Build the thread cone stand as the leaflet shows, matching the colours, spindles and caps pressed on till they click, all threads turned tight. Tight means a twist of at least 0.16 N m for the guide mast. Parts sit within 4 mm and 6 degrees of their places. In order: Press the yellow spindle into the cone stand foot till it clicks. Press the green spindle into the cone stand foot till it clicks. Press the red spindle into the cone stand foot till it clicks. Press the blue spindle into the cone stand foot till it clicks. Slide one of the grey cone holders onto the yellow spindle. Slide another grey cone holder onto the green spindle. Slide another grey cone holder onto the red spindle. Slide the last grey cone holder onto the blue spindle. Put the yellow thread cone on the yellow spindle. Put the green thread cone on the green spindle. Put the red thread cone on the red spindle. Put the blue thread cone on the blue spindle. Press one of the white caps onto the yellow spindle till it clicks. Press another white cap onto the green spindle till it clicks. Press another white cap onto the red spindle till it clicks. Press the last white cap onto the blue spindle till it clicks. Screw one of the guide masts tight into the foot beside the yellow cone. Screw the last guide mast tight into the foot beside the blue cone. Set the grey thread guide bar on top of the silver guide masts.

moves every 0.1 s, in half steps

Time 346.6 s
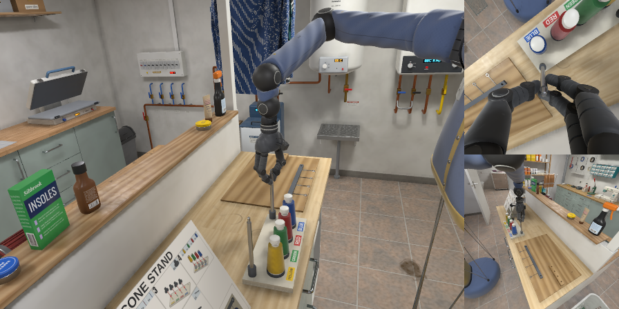C523 R527636510500600500412500452000t500490676i515516677m485504675e593514585

R509498492500600500500i500493498e508514506
R507496490500598500500e508516506
R507496490500598500500t500511496e504514501
R504498491500588500500e501500498
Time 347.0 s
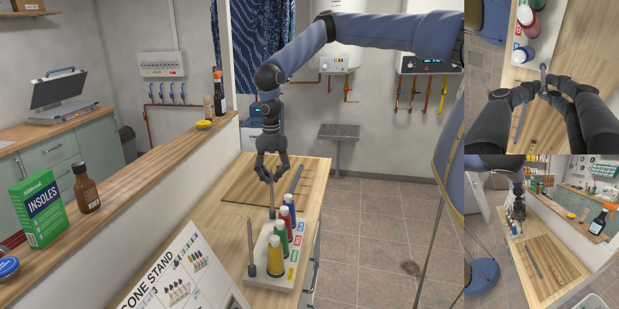C523 R528637510500600500402500521000t500491676i515516677m485504675e594516585

R504496491500572500500e500496497
R500496493500544500500
R499498494500518500500
hold
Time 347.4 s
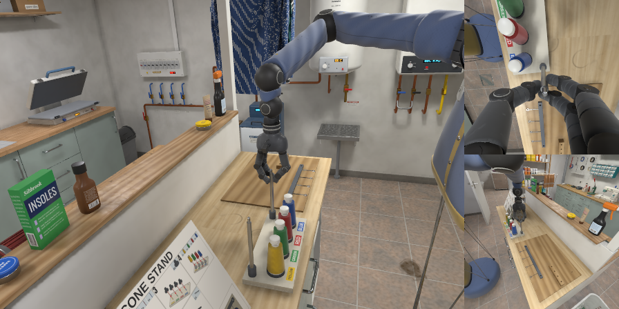C523 R529636509500600500412500547000t500491676i515517678m485504675e594515585

hold
Rt500506497i500494498m500499500
Rt500501500i500499500m500499500
Rt500499500i500501500m500501500
Rt500498500i500503500m500503500
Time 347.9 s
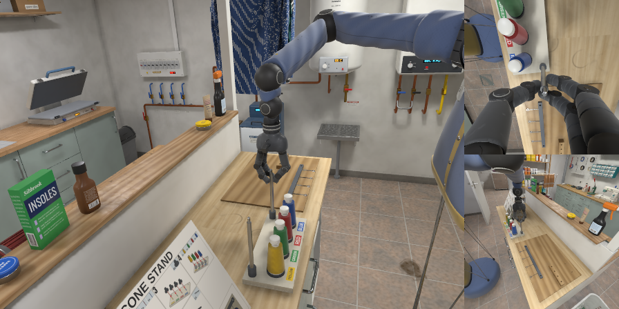C523 R528636509500600500412500547000t500489677i515517678m485504675e594515585

Rt500497500i500504500m500504500
Rt500494499i500505500m500508500
Rt500489499i500506500m500512501
Rt500490500i500503500m500511502
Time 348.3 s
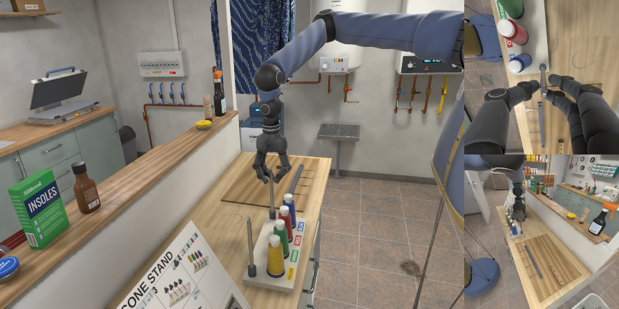C523 R528637509500600500411500547012t500483676i515523678m485512675e594515585

Rt500495500i500499500m500508502
Rm500505502
R502496497500494500500
R500496497500472500500
